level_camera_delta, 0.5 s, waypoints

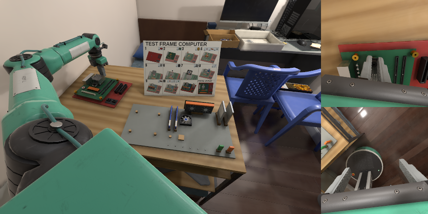R 430 290 66, 0 100 0, 77 0 -64, 110. L -371 514 765, 0 100 0, 85 0 -53, 13. Base. Head 40 47. Camera 574, 0 73 68, 100 0 0

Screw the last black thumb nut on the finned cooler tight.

R500500500500500500500 L502501498500545500496
